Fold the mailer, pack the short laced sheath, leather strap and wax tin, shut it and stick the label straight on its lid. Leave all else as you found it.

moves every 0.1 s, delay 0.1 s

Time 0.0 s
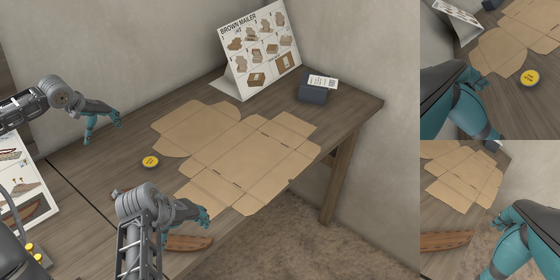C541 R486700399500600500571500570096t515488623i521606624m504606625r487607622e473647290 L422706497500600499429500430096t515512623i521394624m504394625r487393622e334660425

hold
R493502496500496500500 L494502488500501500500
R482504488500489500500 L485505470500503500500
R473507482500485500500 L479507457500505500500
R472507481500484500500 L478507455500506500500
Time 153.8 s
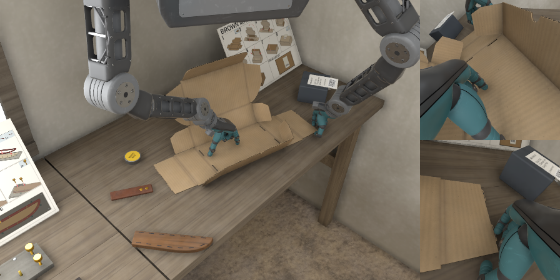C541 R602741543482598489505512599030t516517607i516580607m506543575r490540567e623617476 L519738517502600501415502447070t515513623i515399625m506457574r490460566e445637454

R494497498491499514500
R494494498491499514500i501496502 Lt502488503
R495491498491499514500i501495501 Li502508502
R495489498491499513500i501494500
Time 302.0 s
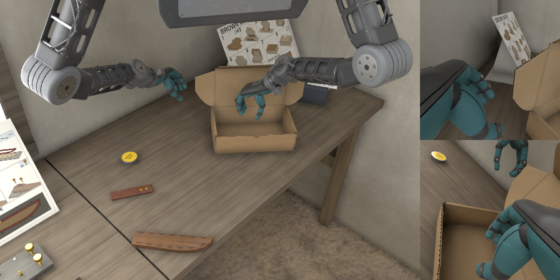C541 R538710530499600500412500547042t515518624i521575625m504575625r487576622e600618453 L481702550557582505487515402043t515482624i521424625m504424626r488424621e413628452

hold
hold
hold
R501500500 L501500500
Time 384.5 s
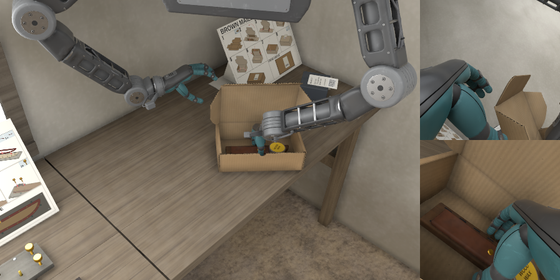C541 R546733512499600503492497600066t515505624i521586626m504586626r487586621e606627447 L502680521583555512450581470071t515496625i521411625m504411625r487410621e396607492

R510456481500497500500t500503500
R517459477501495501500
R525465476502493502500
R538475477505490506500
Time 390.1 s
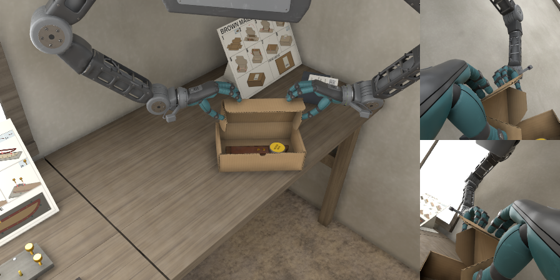C541 R573690510423564499437423512068t515506624i521589625m504589625r487583621e651602475 L520690508577563505438577483066t515493624i521412626m504412625r488417622e405617492

R499509490505493501500 L502510490505507500500i500499500
R499506494503495500500 L501506494503504500500t499500500
hold
L500501499
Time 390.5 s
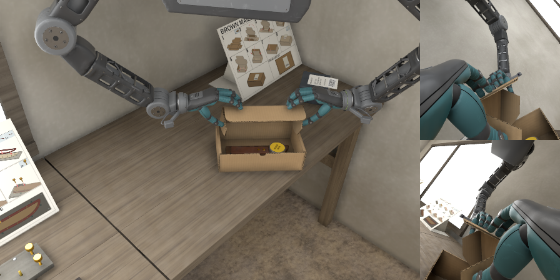C541 R573694506422563496437422501071t515504624i521590625m504591625r487585621e649606477 L520693505578563503437578494071t515496624i521410626m504410625r488415622e406619494

hold
R500502499501499500500m500499501 L500502499500501500500
R500507495504496499500 L501507494503505501500
R500513490507492499500 L501513490506508502500
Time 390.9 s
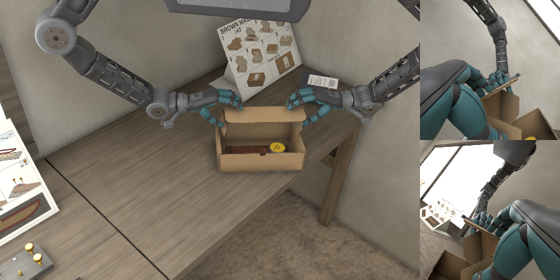C541 R574694506422563495437422499071t515504624i521590625m504591625r487585621e649606477 L520694504578563502437578496071t515496624i521410626m504410625r488415622e407619495

R500516488508490498500t500501501m500498500 L501516489508510503500t500499500
R499517489508490497500 L501517489508510503500m500501501
R499518490508490497500 L502518491508510503500
R499518491507492496500t500499500m500499500r500502500 L502517492507508504500m500501500r500498500
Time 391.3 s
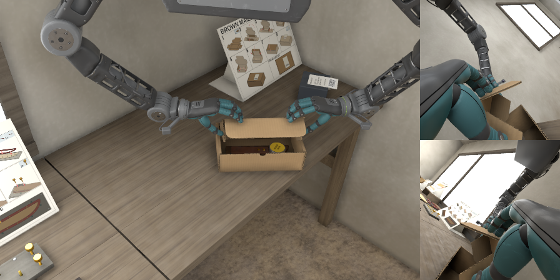C541 R574701501425566492436426481072t515503625i521590625m504591625r487585621e647609478 L520701499575566498435575514072t515496624i521410626m504409626r488415622e409622498

R501513496503498494500t500507500i500496500m500498500r500500501 L499512496503502507500t500491500i499504500m500503499r500499500
R505507500499505491500t500507500 L496507499498495509500
R507503503496510489500t500506500r500499500 L493504502495490510500m500504500r500501500
R507503504495512488500t500502500m500496500 L493503503494488511500t500497500i500504500r500502500
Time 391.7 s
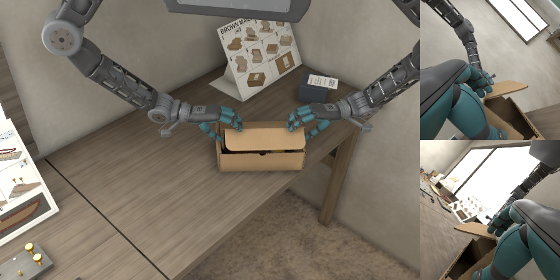C541 R575706499432573494429433479067t515508625i521587625m504591625r488585622e647609478 L519706497568573500427567515065t515491624i521411625m504411625r488414622e409622499

R506507501498509486500t500498500i499500500m500499500 L494507501497491514500t500502500i500501500m500499500r500501500
R504512498501505484500i500499500m500501500 L495511498499496516500
R503515497502502483500t500497500i500501500m500502500r500501500 L497515497501498517500t500505500i500498500m500497500r500497500
R502514497502501484500 L499513497501498516500t500505500i500497500m500497500r500496500
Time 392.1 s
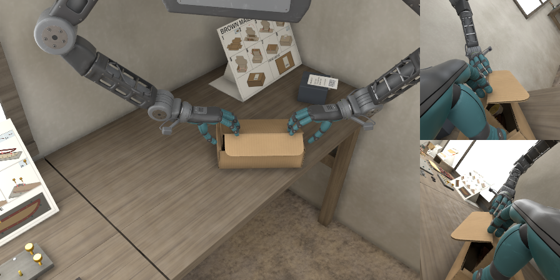C541 R578710500450586499414450490068t515507625i522588625m504591625r487585622e650603475 L516710497551586503414550504065t515491624i521411625m504411625r488415622e406619495

R501498501502501490500 L500498501501499511500m500499500
R500482508501501495500t500499500r500501500 L499482508
R499475513501500497500i499499500 L499475512500500502500t500503500r500497500
R499475514501500497500i499498500m500499500r500500501 L500475514500500503500t500502500i500501500r500498500
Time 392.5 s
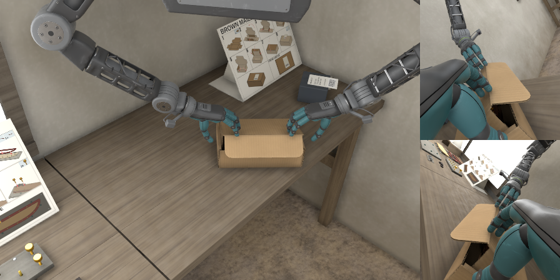C541 R579708501462592502408462490071t515505625i522590625m504592625r487586622e654598475 L515708499538592505408538503072t515495624i521408625m504409625r488412622e404618498

R500476515501500496500i499497500 L499475515501500505500
R501477516501500495500r500499500 L498476515500499505500
R503478517501500495500t500501500 L495478516500499505500i500501500r500499500
R507480518501500496500i500498500m500499500 L492480517501500504500t500499500
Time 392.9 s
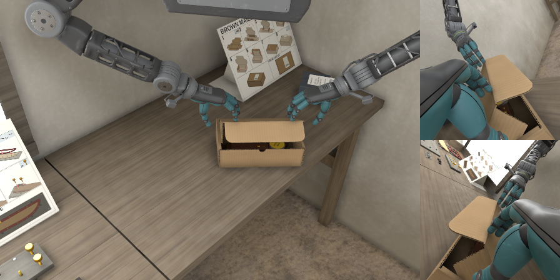C541 R579697508468595503406469489069t515505625i521587625m504591625r487586622e658589476 L514697505532595506405532502073t515497624i521409625m504409625r488410622e399613508

R512483517500500497500i501500500 L487483516501500504500m500501500
R516486516500500497500i500503500r500504500 L482486515500500504500
R518488516501500497500t500499500r500505500 L480488514500500503500
R518490515501501497500t500498500 L480490513500500503500
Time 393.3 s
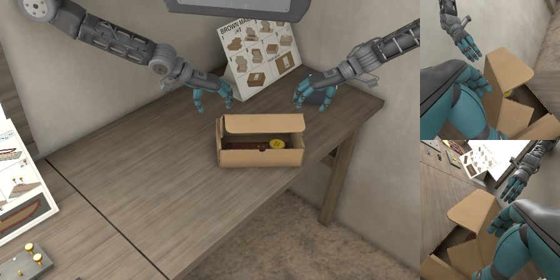C541 R586690515473596504404474489069t515506625i521588625m504591625r487588622e660583477 L509690511527596506404526503071t515496624i521410625m504410625r488409622e394606516

R492503496500500501500 L499499501500500500500
R485508490
hold
hold
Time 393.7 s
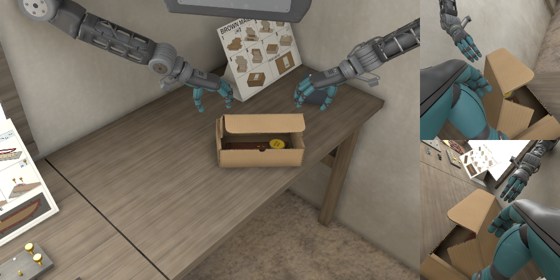C541 R585690515473596504404474489071t515504625i521590625m504590625r487590622e660582477 L509690511527596506404526503071t515496624i521410625m504410625r488409622e394606517

hold
L500500499
L503500497
R499500500 L505500495
L506500494
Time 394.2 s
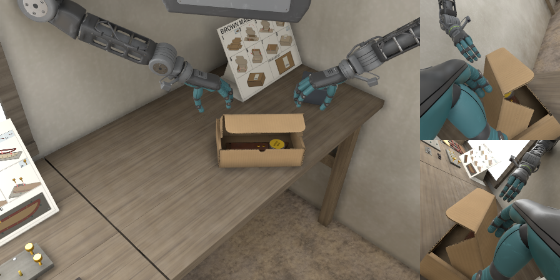C541 R585690515473596504404474489071t515504625i521590625m504590625r487590622e660582477 L509690511526596506404526503071t515496624i521410625m504410625r488409622e394607516

hold
L500500500
hold
hold
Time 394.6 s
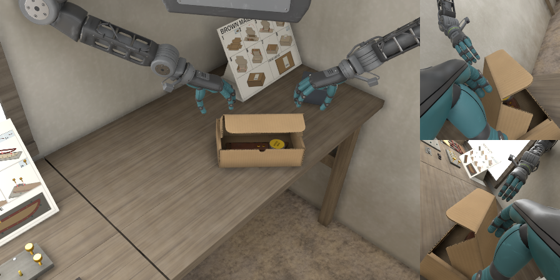C541 R585690515473596504404474489071t515504625i521590625m504590625r487590622e660582477 L511690509526596506404526503071t515496624i521410625m504410625r488409622e395608515

R497499512497501498500t500507499i500494500m500490500r500492500 L505495498497490502500t500510500i500491500m500491500r500491500
R494498524494502495500t500509499r500491500 L510491496495480504500t500516499i500485499m500484500r500484500
R493497528492502494500t500503500i500494500m500495500r500496499 L512489495494477505500
R493498527492502494500t499500500i500499500r500497500 L512490497494476505500i500494499
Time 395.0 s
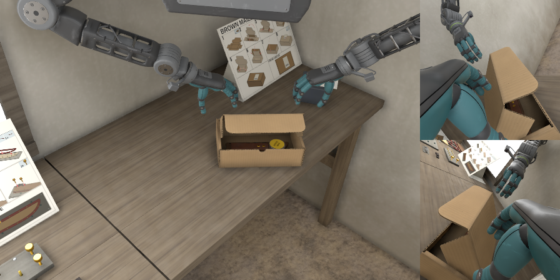C541 R584690520477597501403477491059t515510624i521585625m504583625r487584622e660585480 L513688509523597506404523488090t515505624i521400625m504401625r487400622e396609506

R491499527493502494500t500510500i500494500m500497500r500498500 L513490497494476504500
R488502525494502494500t500503500i500497500m500498500r500498500 L514492494494476504500
R484507523494502495500t501514498i500491499m500495499 L517495494494477505500
R480510520494502496500t500497500i500501500m499500500 L520498493494477505500e536509453
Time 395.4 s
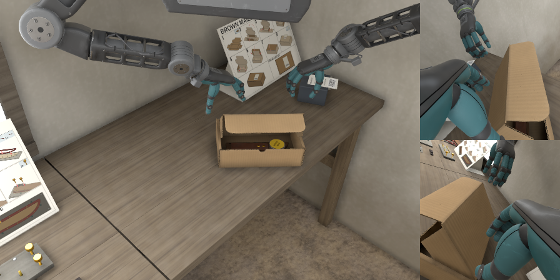C541 R580690531485598490401485496049t515516625i521580625m504580625r488581622e657592487 L518684507514599503413514453096t515512623i521394624m504394625r487393622e403612485

R478512519495502496500i500502500m500501500 L521499492494476505500e541506454
R478513519495502495500 L521499491494476505500
R478513518495501495500 L522498491494477505500
R478512518495501496500 L522499493494477505500
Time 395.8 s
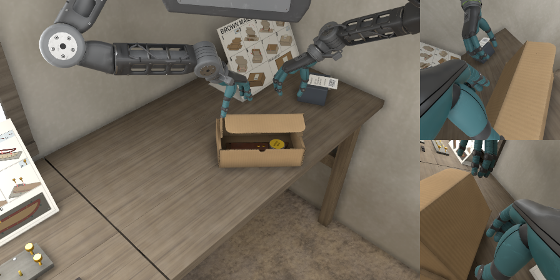C541 R571695539491598482400491500051t515514624i521580625m504580625r488581622e651602497 L526684503507600497435502424096t515512623i521394624m504394625r487393622e421615465

R480514515495502496500 L522501499494477505500e548503476
R482516511496502496500 L523504506494477504500e545512493
R483517507496501497500 L523506512494477504500e543519506
R483517505497501497500 L523506514493477505500e543522513
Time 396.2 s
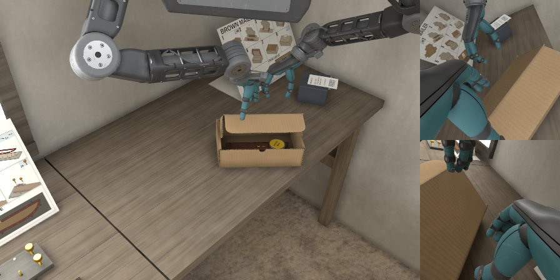C541 R563701545497597474400498503052t515513624i521580625m504580625r488581622e643610507 L536684502502599489465490407096t515512623i521394624m504394625r487393622e441617454

R484517504497501497500 L523506516493477505500e545518513
R485516504497501497500 L522506514494479504500e543513512
R491511502 L513504508496487503500e526507508
L504501503
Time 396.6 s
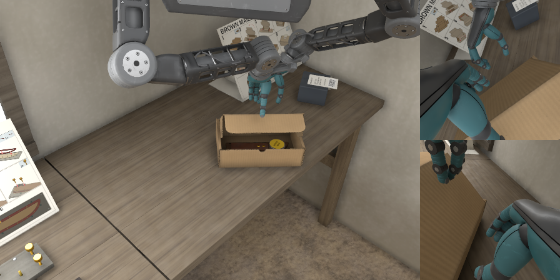C541 R556709547501595469400502504052t515513624i521580625m504580625r488581622e635616513 L546687508501598479500479402096t515512623i521394624m504394625r487393622e460624459

hold
hold
hold
hold
R491519495 L501506496505500500500e493506508
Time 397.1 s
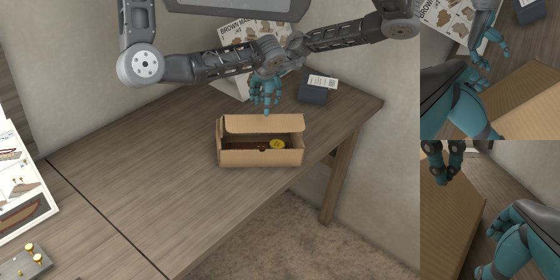C541 R555710547501595469400503504052t515513624i521580625m504580625r488581622e634616513 L547687509500598478504478402096t515512623i521394624m504394625r487393622e463625460

R483537490 L502513493509500500500t500497501m500501500r500503500e489510515
R481539486 L499515494510500500500i500503501m500503500e492508512
R488531486 L501513495509500500500t500499500i500502500m500502500e496504506
R496519489 L502512495509500500500i500501500
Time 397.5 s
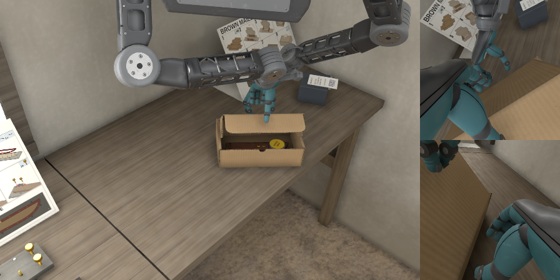C541 R549722544501595469400502504052t515513624i521580625m504580625r488581622e627622513 L547691507500599488504488401096t515510624i521395624m504395625r488396622e460628465

R498509493 L500511496508500500500
R500503497 L500510496506500500500r500499500
L500510496505500500500t500496501i500503501m500501500r500503500
L500510497506500500500m500503500r500503500
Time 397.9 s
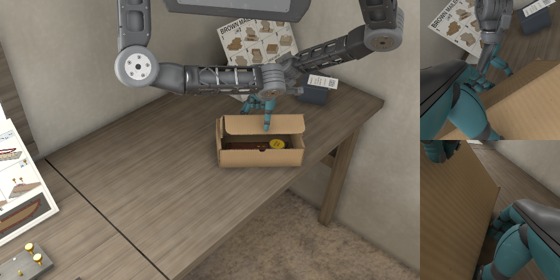C541 R548727540501595469400502504052t515513624i521580625m504580625r488581622e624625512 L547696506500600500504500400096t515511623i521396624m504396625r488396622e459629466

L500509500506500500500t500491501i500508501m500506500r500505500
L500508502505500501500r500505500
L500507504505500501500t500493500m500505500r500505500
L500507505505500500500t500498500i500503499m500505500r500505500
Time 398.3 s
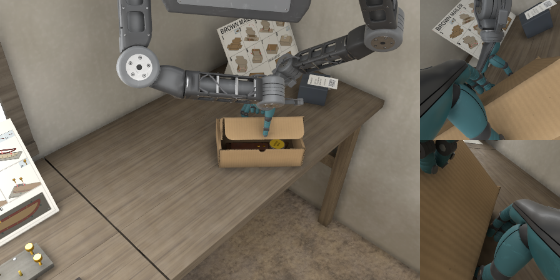C541 R548727540501595469400502504052t515513624i521580625m504580625r488581622e624625512 L547700505500600508504508400088t515506624i521404626m504401625r488401622e460629467

R500500500 L499507505504500500500t500490501i500503500m500502500r500505500
L500507505503500500500t500491502
L500508505503500500500t500488501i500504500m500502500r500505500
Ri500500501 L499508506i500503500m500503500
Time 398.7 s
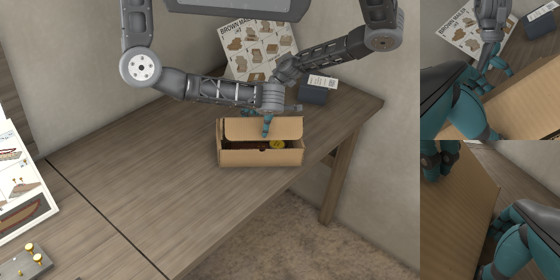C541 R548727540501595469400502505052t515513624i521580625m504580625r488581622e624625512 L547703507500599514504514401081t515501624i521407626m504405625r488407622e461631469

L499506505502499500500
L500504503
L500502502
Ri501500500
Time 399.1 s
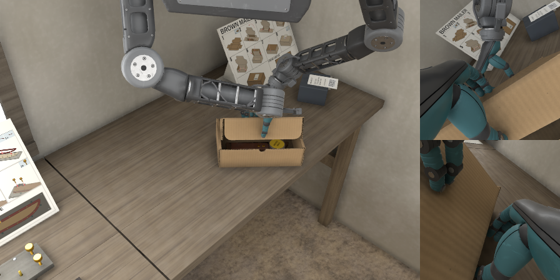C541 R548727540501595469400502505052t515513624i521580626m504580625r488581622e624625512 L547705509499599516504516401073t515497624i521410626m504408625r488411622e462631471

hold
hold
Ri501500499
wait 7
Rt501500499
hold
Rt501500500i501499501
hold
hold
hold
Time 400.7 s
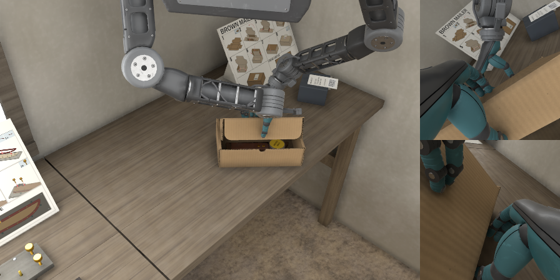C541 R548727541501595469400502505052t515513624i521580626m504580625r488581622e624625512 L547705509499599516504516401073t515497624i521410626m504408625r488411622e462631471

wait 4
Ri500500499
hold
L500501501501500500500
L500504501502500500500
L500506501503500500500
L500506501503500500500e503504508
L500506500504500501500e503506511
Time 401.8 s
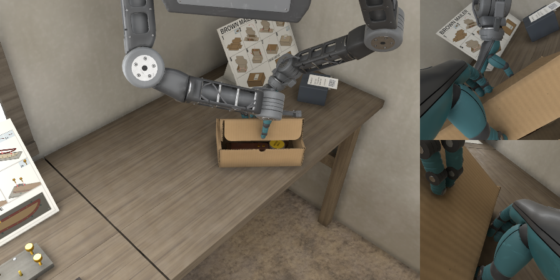C541 R548727540501595469400503505052t515513624i521580625m504580625r488581622e624625512 L547707509500598518504518402073t515497624i521410626m504408625r488411622e463632471

Rt500500501i501500501 L500508498506500501500e505505511
L500509497507500500500e507504510
L500509496506500500500t501492500i500503500m500503500r500503500e508504509
L500510496506500500500e509504509
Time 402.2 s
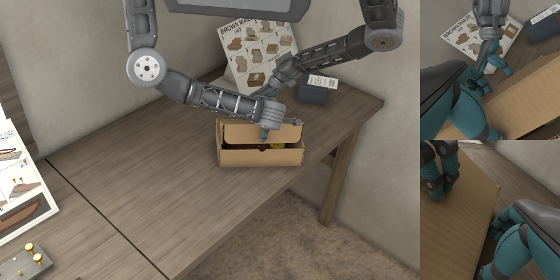C541 R548727541501595469400503505052t515513625i521580626m504580625r488581622e624625512 L547710508499597526504526403073t515496624i521410626m504408625r488411622e465634476

L500510496506500501500i500504500r500503500e511503509
Rt500500499 L500508496504500501500m500502500r500501500e510502507
L500505498502500500500
L500503499
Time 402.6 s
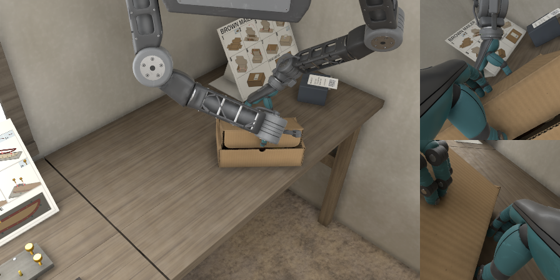C541 R548727541501595469400502505052t515513625i521580626m504580625r488581622e624625512 L548713507498594534504534406070t515495624i521410625m504409625r488413622e469635479

hold
hold
Ri500500499 L500504498
L500506497t500495500i500503500e503502505
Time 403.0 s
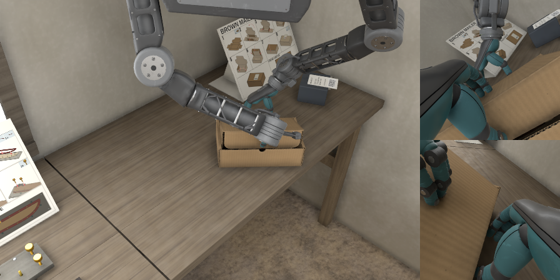C541 R548727541501595469400502505052t515513624i521580626m504580625r488581622e624625512 L548713507499594535504535406070t515495624i521410625m504409625r488413622e469635479

L500505497496500500500t500499500i500501500m500501500e500503507
L500503497492500500500t500501500i500499500m500499500r500499500e495503505
L500501496488500500500t500503500i500497500m500497500r500497500e489503505
L500499496485500499500t500503500i500496500m500496500r500495500e486503503
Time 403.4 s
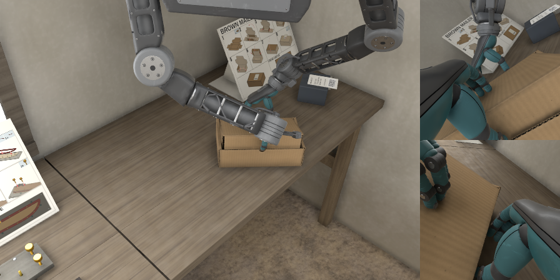C541 R548727540501595469400502505052t515513624i521580625m504580625r488581622e624625512 L548715505499596529504529404076t515498624i521408625m504407625r488412622e469636481

L500497495483500499500t500510500i500492501m500490500r500487500
Ri501500501 L500497495483500499500m500490501r500489500
L500498497483500499500i500493499m501492501
L500498498483500500500r500498500
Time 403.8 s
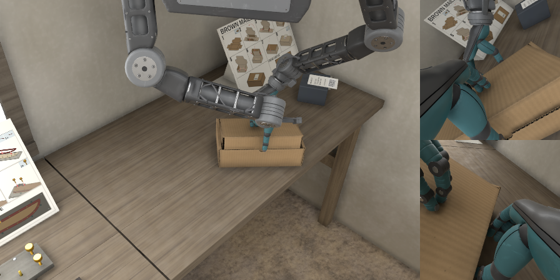C541 R548727541501595469400502505052t515513624i521580625m504580625r488581622e624625512 L548713503500600506504506400096t515508624i521398625m504395625r488400622e463636481

L499498499482500500500m501500500
L499499500483501499500i500499500m500502500
L499501501486501499500t500499500i500501500m500504500
L500504501489500499500i500503501m500505501
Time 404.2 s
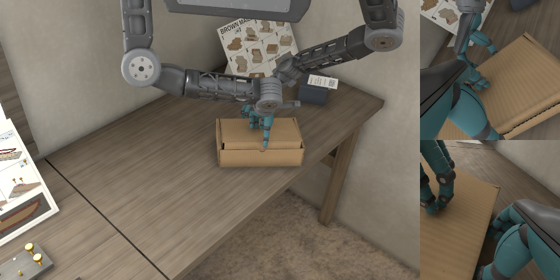C541 R548727541501595469400502505052t515513624i521580626m504580625r488581622e624625512 L548712503501599483504483401096t515508624i521396625m504392624r488398622e460636481

L500508502m500506501
Ri500500499 L500510503497500500500m500506501
L500508502m500505501
Ri499500500 Lm500504501
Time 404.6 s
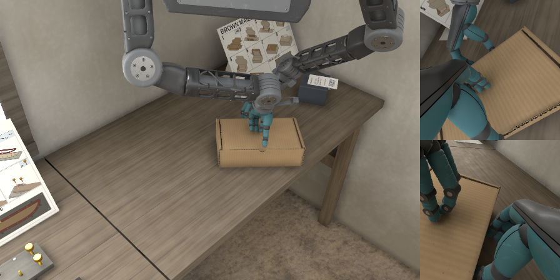C541 R548727541501595469400502505052t515513624i521580625m504580625r488581622e624625512 L548715505501597477504477403094t515507624i521399626m504397625r488398622e460636482

hold
hold
R502489507 L500492497m501501502
R504477514 L500481497499500500500
R509465515 L501474497m500501500e494498497
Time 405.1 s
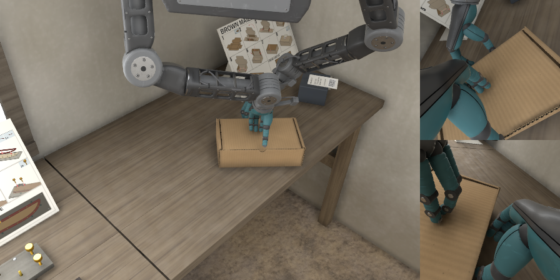C541 R548725541501595469400502504052t515513624i520580625m504580625r488581622e625624512 L548713505501597477504477403093t515507624i521399626m504399626r488398622e460636482

R514457511t500505500i501495500m500495500r500495500 L500472495m500500499
R523458505 L500475495499501500500
R530464500t500505500i500495500m500495500r500495500 L500480496m500499499
R537470496t500504500i500495500m500495500r500495500 L500485498
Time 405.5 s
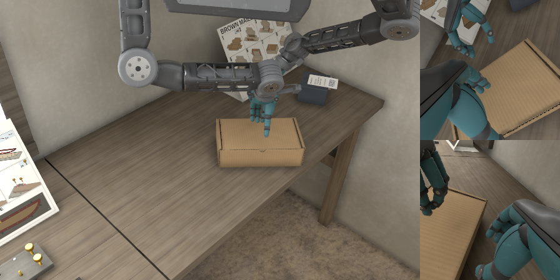C541 R555708546501595469400503504045t515517624i521577626m504577625r488577622e635616512 L548702503501597476504476403093t515507624i521399626m504400626r488398622e458635479

R542474493t500504500i500495500m500496500 L500488499
R545476492i500497500m500497500r500497500 L500490499
R545476492t500504500i500497500 L500490500
R544476492t501515497i500491498m500496499 L500489500
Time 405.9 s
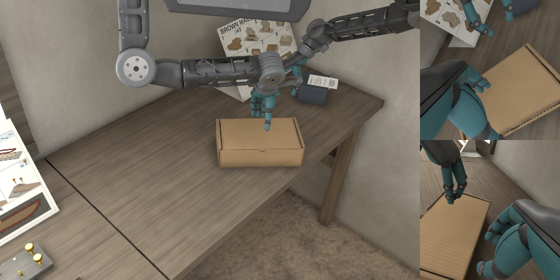C541 R572696544501595470400503505035t515521624i521571626m504572625r488572622e648604504 L548696503501597476504476403093t515507624i521399626m504399625r488398622e457635478

R541477493t500504500i500497500m500499500 L500490500
R525486495t500497500i500503500m500501500 L500494500
hold
R499500500
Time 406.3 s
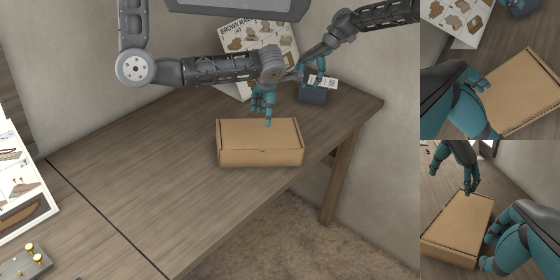C541 R589687541501595469400503505027t515527624i521567625m504570625r488572622e656594496 L548692503501597476504476403093t515507624i521399626m504399625r488398622e457634477

hold
hold
hold
L500500500
R500501500500499501500
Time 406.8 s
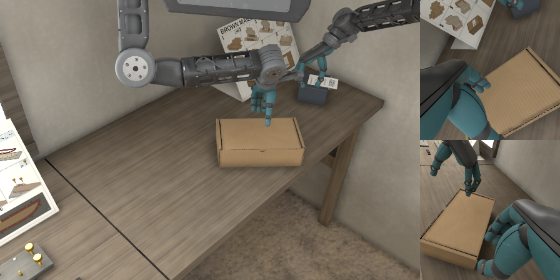C541 R588687541501595469400503504033t515523624i521571625m504571625r488572622e656594496 L548692503501597476504476403093t515507624i521399626m504399625r488398622e457634477

R500501500501499501500
R500501501502498501500
R501502501503497502500e501498503
R501503501504496503500
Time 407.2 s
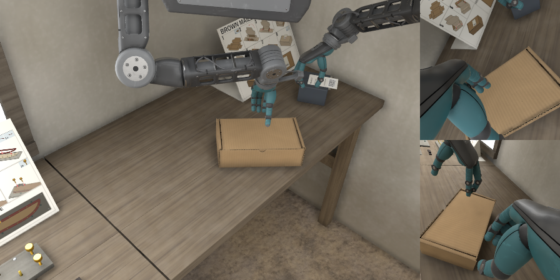C541 R588687541500596470400501503033t515523624i521571625m504571625r488572622e656594496 L548692503501597476504476403093t515507624i521399626m504399625r488398622e457634477

R502503501504495504500
R502504501505494504500
R501504502506493505500e500499502
R501505502508492505500e500498503
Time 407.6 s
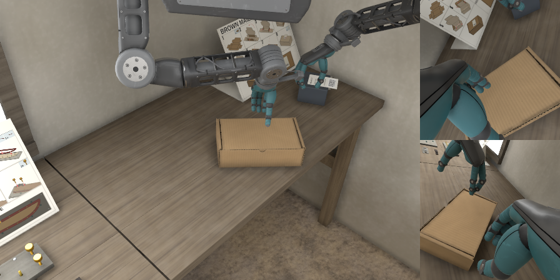C541 R589689542497597477400496495033t515523624i521571625m504571625r488572622e656594497 L548692503501597476504476403093t515507624i521399626m504399625r488398622e457635477

R502505504509492505500e500498502
R502506504509492506500e500499502
R503506504510491506500e500499502
R503507504511490506500e500500501
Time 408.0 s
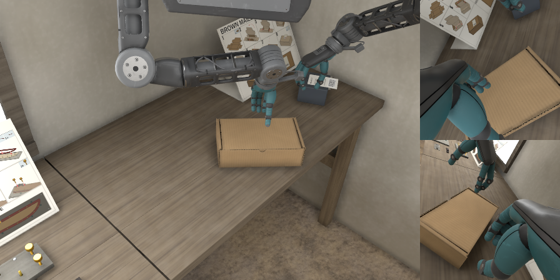C541 R589691544491599488402489482033t515523624i521571625m504571625r488572622e656593498 L548692503501597476504476403093t515507624i521399626m504399625r488398622e457634477

R504507506513490507500e500499501
R504507506514490507500e500499502
R505507507515490506500e501498502
R505507508516490506500e501498502
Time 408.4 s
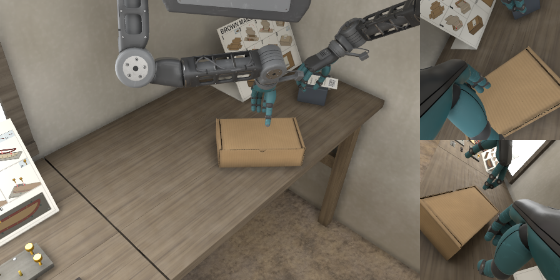C541 R591694546482598505408485465033t515523624i521571625m504571625r488572622e656593498 L548692503501597476504476403093t515507624i521399626m504399625r488398622e457634477

R506507509517489505500e500499502
R507508509517489505500e500499502
R508508509518489504500e500499502
R509507510520489503500e501497501
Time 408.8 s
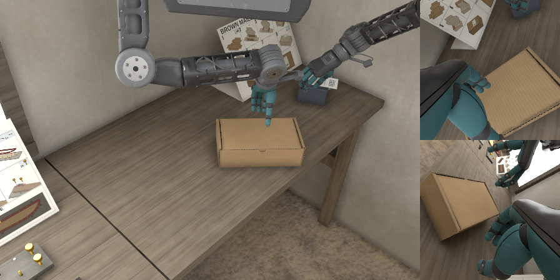C541 R593697551472593525416489447033t515523624i521571625m504571625r488572622e656592499 L548692503501597476504476403093t515507624i521399626m504399625r488398622e457634477

R511507511520489503500e500499501
R511507511520489502500e500499502
R512506511521489501500e501497501
R514506512522490500500e501497502
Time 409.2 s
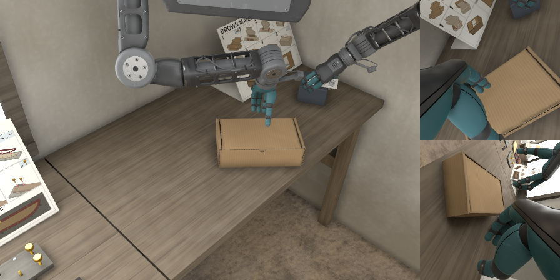C541 R597700556462580546426503433033t515523624i521571625m504571625r488572622e656592500 L548692503501597476504476403093t515507624i521399626m504399625r488398622e457634477

R515505512522490499500e501497501
R515505511522489497500e500499501
R517505510522488496500e500498502
R518505510521489495500e500499502
